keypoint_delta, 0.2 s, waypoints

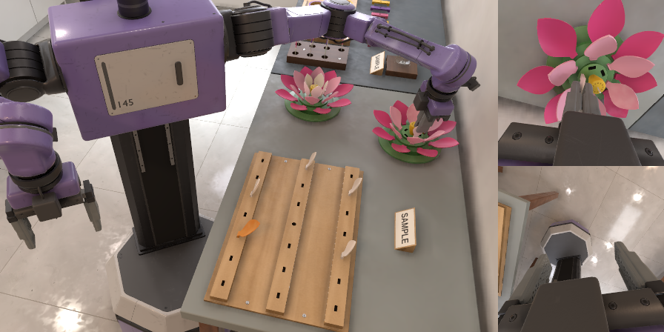R -299 606 462, 0 100 0, -94 0 -35, 94. L 456 757 917, -1 98 18, -9 -18 98, 6. Base. Camera 840, 1 70 71, 100 -1 0

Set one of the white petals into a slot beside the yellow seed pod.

R501500500 L500508500501501495500499505 B500500500
